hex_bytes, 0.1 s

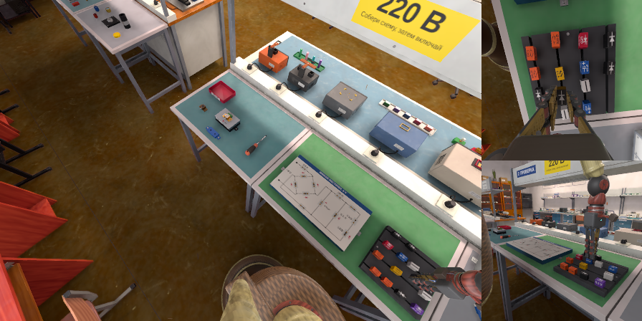R 711 943 -55, 0 100 0, 77 0 63, 19. Base. Camera 1055, 0 89 46, 100 0 0

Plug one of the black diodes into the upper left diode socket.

8E57F57E581580C8EBFFA800800800
